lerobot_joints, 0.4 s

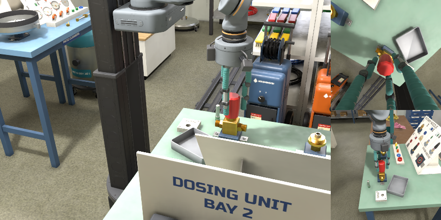R joints 11 42 53 76 -16 60 123, 488 -394 112, 1 0 -100, -21 -98 0, 52. Torso joints 853. Camera 694 -1343 654, -35 80 -50, 93 37 -5
{"j1.pos": 11.1, "j2.pos": 42.1, "j3.pos": 52.7, "j4.pos": 76.0, "j5.pos": -15.6, "j6.pos": 59.5, "j7.pos": 122.8, "grip.pos": 41, "t1.pos": 852.7}

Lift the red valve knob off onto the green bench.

{"j1.pos": 11.0, "j2.pos": 41.9, "j3.pos": 52.7, "j4.pos": 76.0, "j5.pos": -16.1, "j6.pos": 59.5, "j7.pos": 123.0, "grip.pos": 5, "t1.pos": 852.7}
